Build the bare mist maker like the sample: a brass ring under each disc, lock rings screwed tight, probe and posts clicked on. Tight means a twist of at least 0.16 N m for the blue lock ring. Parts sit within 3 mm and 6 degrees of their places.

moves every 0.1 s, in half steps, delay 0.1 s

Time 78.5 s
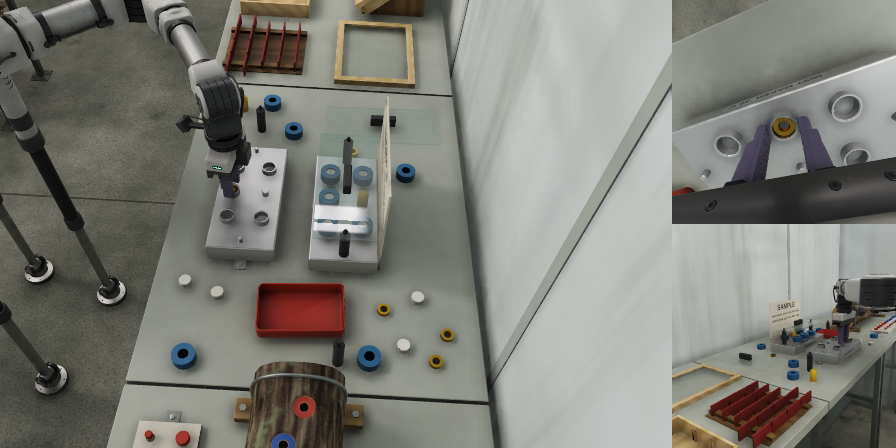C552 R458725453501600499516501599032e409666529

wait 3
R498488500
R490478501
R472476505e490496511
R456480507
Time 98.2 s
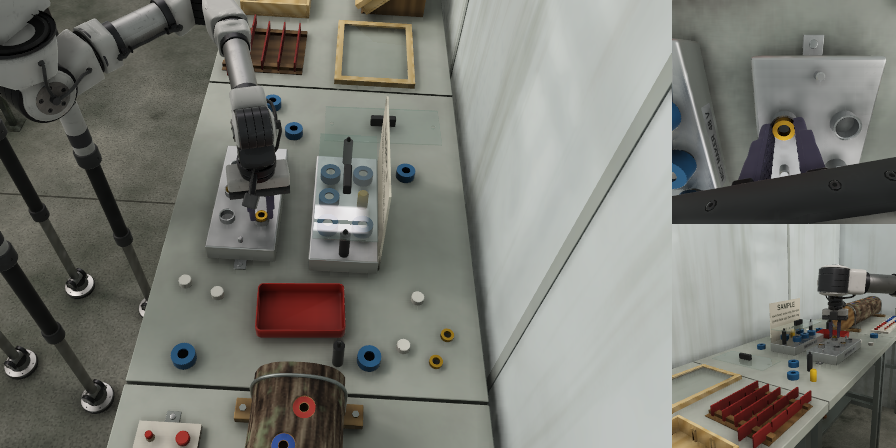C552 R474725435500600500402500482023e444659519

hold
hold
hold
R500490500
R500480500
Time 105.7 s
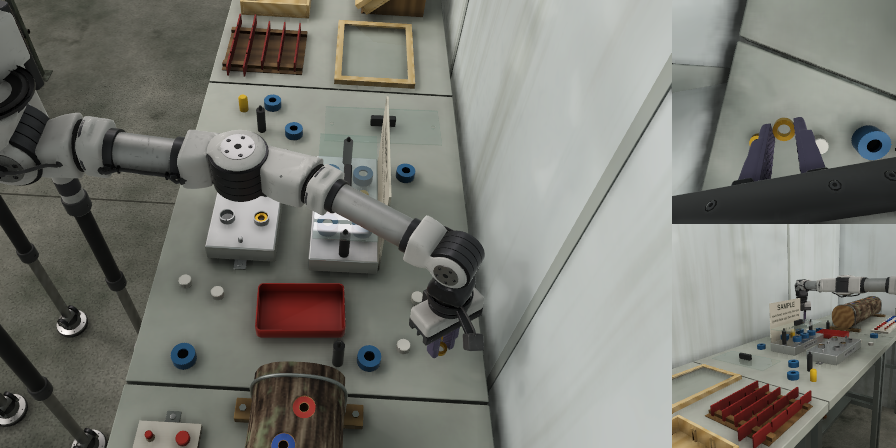C552 R555725367507599489414501450023e471666413

R463480559
R436494549
R414500534
R400502519
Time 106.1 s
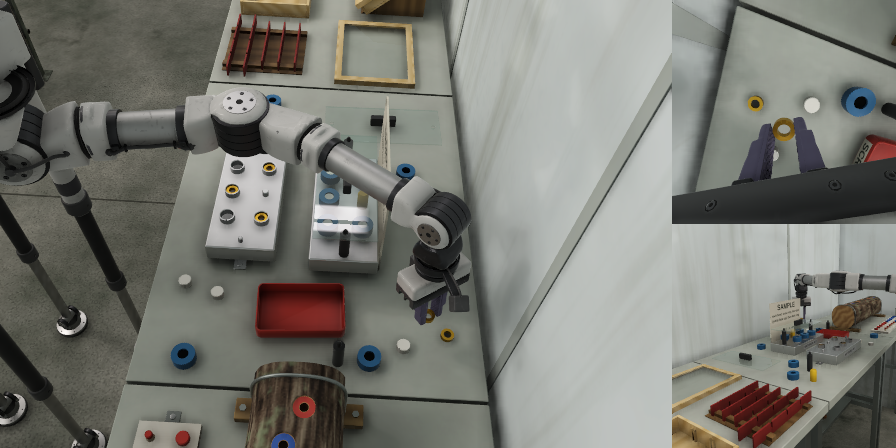C552 R548719378507599490414501449023e470662435

R393504510
R391502509e472500577
R392502515
R395500525
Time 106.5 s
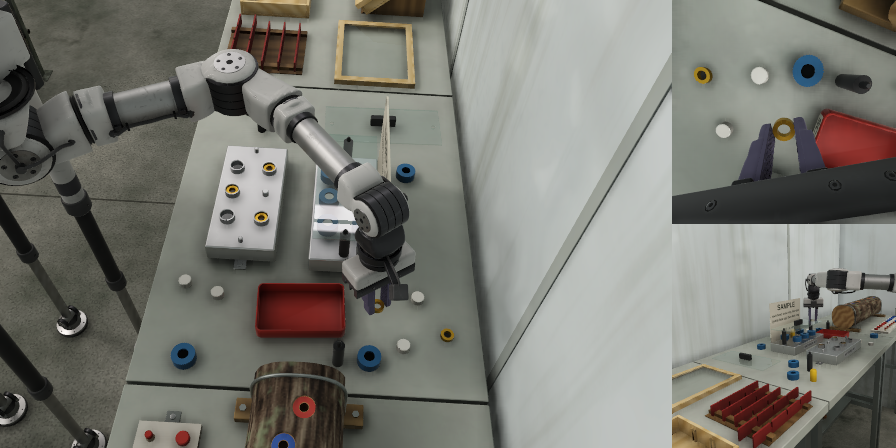C552 R525719382507599490414501450023e464660456

R398502538
R405500549
R412500561
R419500570499500502500
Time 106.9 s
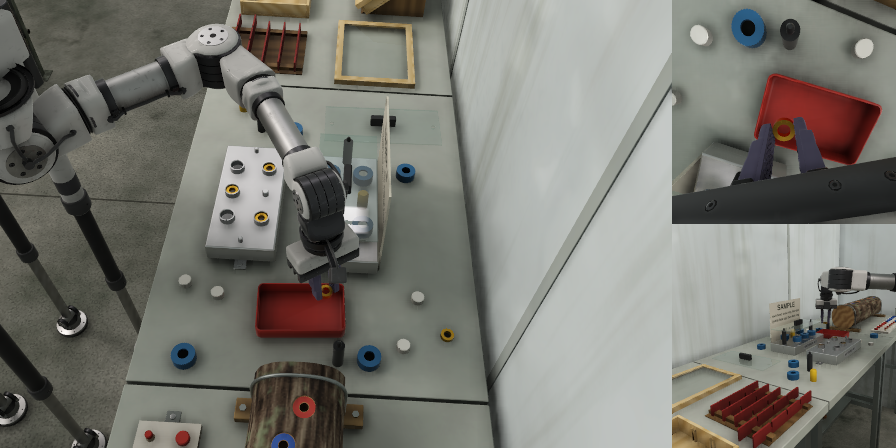C552 R504719390507599490414501450023e454659473

R422500573
R424500575
R426500576
R427500578
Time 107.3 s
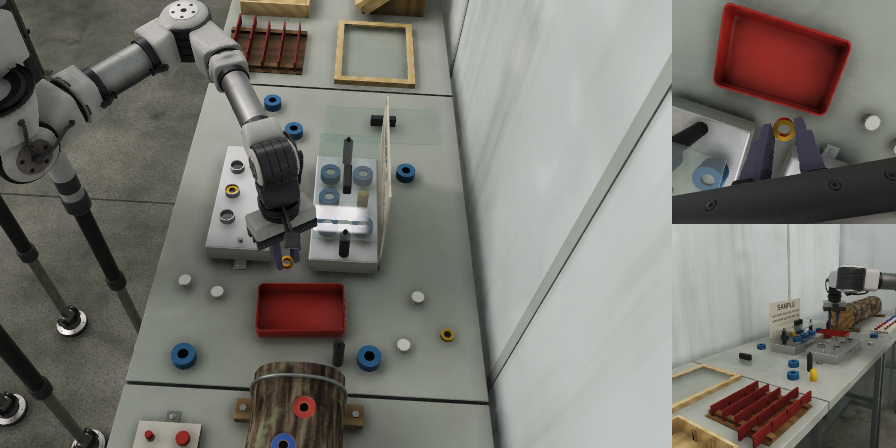C552 R486719405507599489414501450023e438658490

R425500579e401506558
R425500577e394510554
R428500574
R433500571
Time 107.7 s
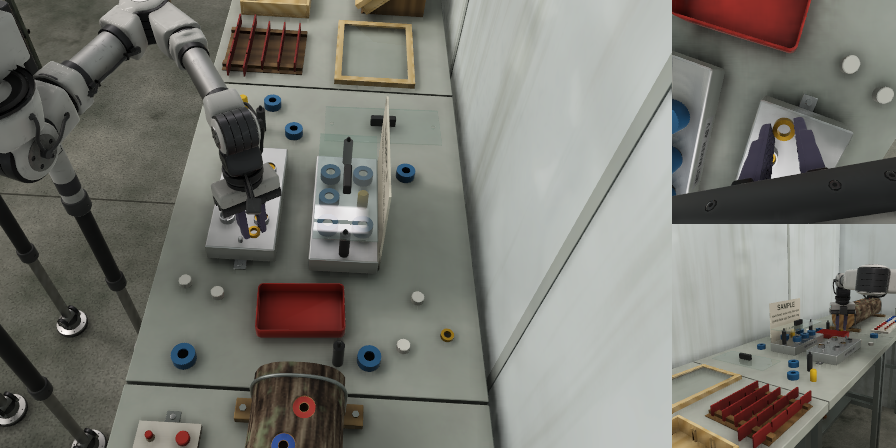C552 R470719422507599489414501449023e417659503

R446500557
R461500541
R479500522500500502500
R494500508
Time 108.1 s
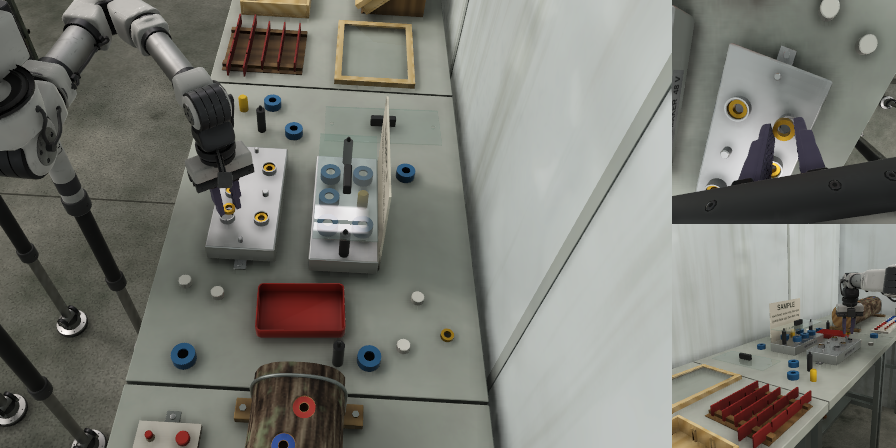C552 R458719435507599490414501450023e396660510

hold
hold
R500514500
R500526498500500498500
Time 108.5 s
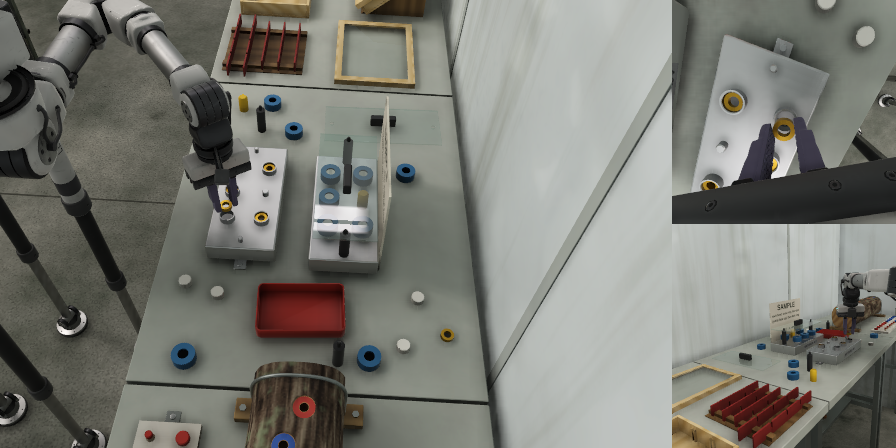C552 R457719436506599490414500450023e395660510

R500524498
R500516500
R500510500
R500506500
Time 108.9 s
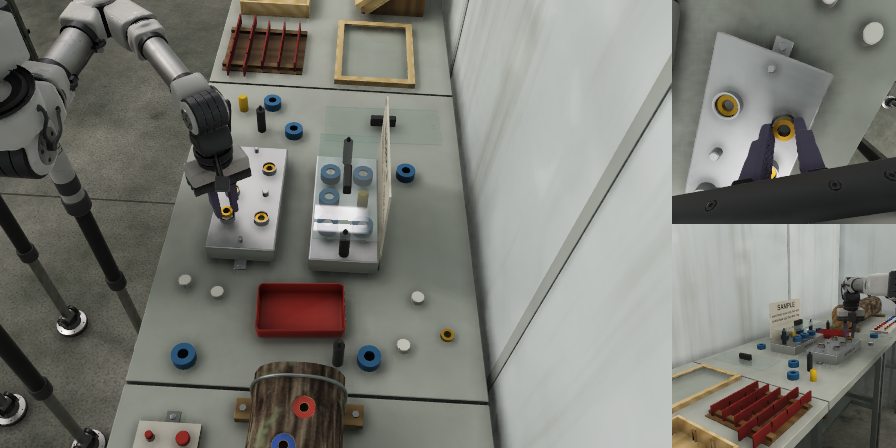C552 R457724436507599489414501450023e395662510

R500504500
R500502500500500500510
R500502500500500500509
hold
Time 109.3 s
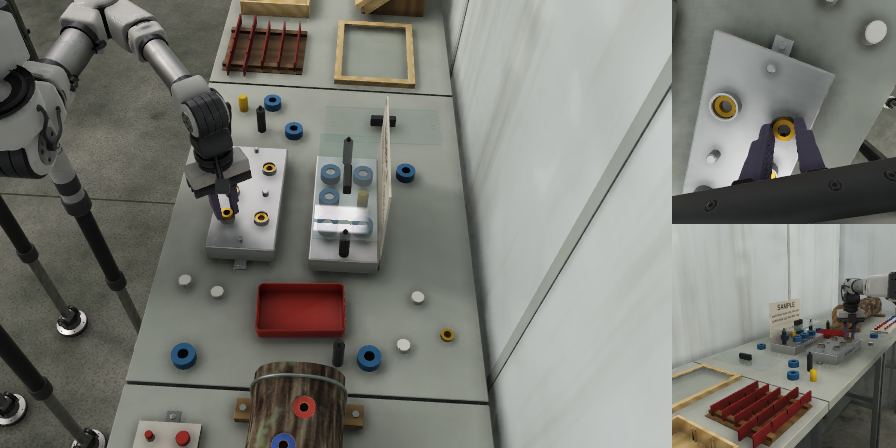C552 R457725436507599489414501450023e395663510

hold
hold
hold
hold
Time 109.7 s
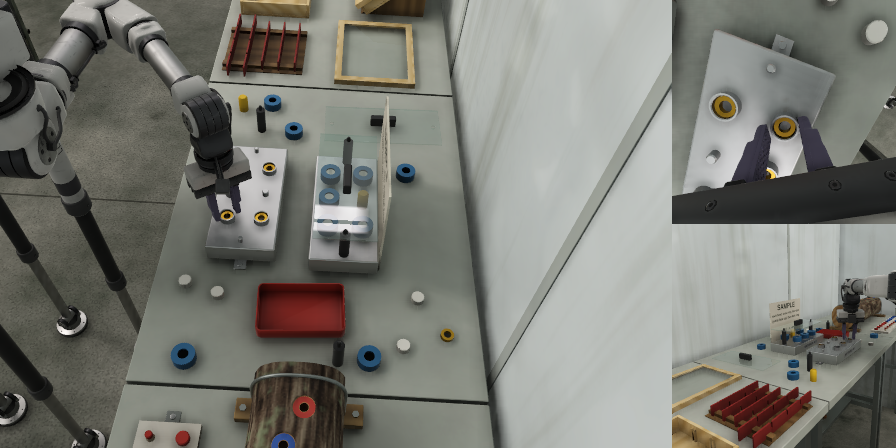C552 R457725436507599489414501450032e395663510

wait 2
R500490500
R500478500
R500474500
R500478500
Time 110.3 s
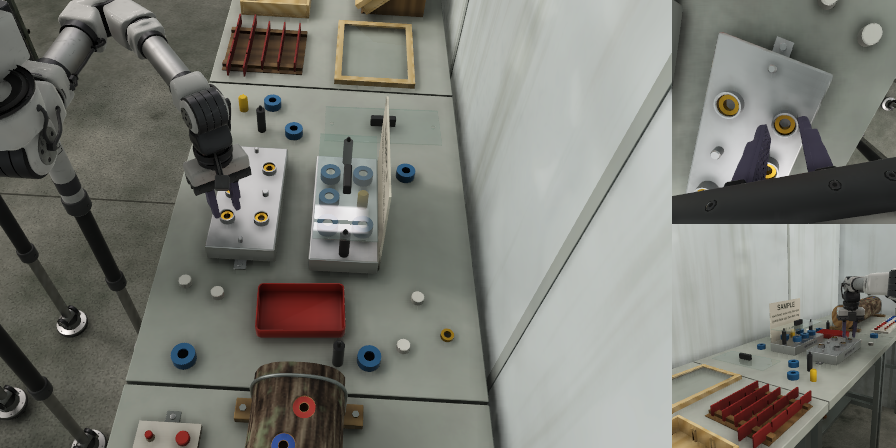C552 R457722436507599489414501450032e395661510

R500488500
R500496500
hold
hold
B500503500
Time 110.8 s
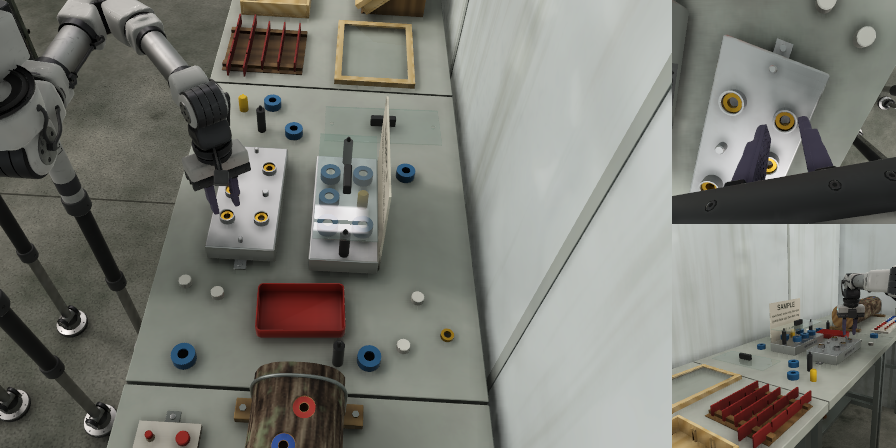C552 R457720436507599490414501450032e395660510

B500510500
B500519500
B500527500
B500532501
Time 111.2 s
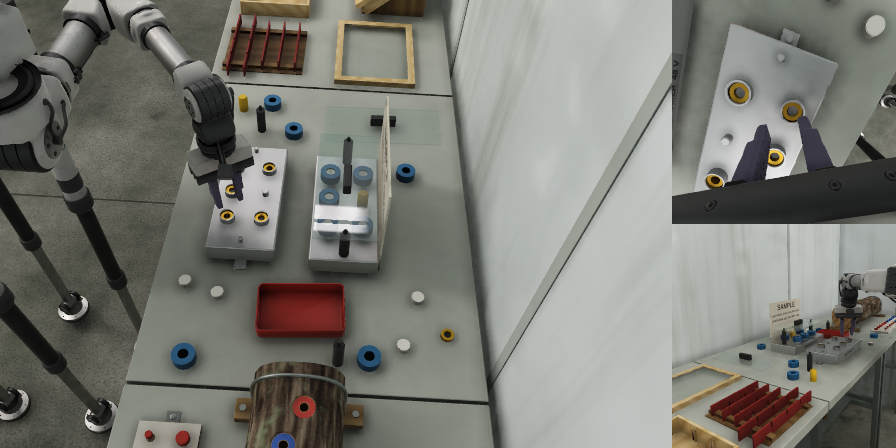C552 R459720441507599490414501450032e396660514

B499534501
B499531500
B500526500
B500517500
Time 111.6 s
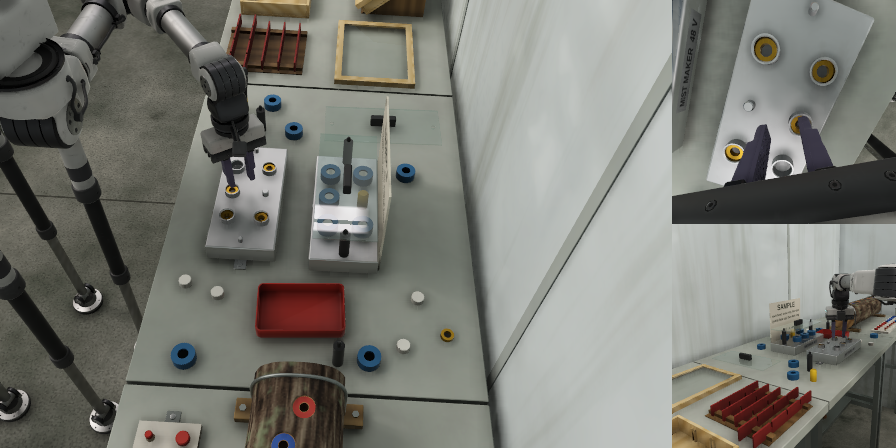C552 R463720454507599489414501449032e400660527

B500507500
hold
hold
hold
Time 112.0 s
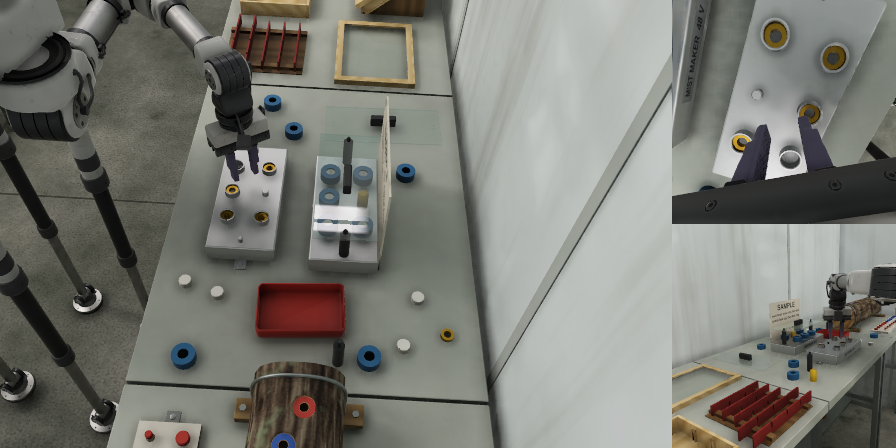C552 R464720457507599489414501449032e402660531

hold
hold
hold
R502482500500506500504
R503462495500512500500
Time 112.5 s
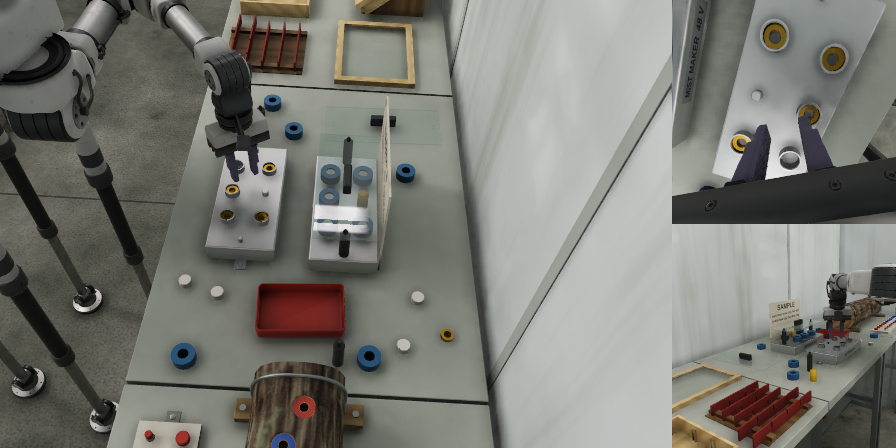C552 R464720457507599490414501449032e402660531

R515442484502520501500
R528430470502528501500
R545440451502534501500
R560458437504540501500
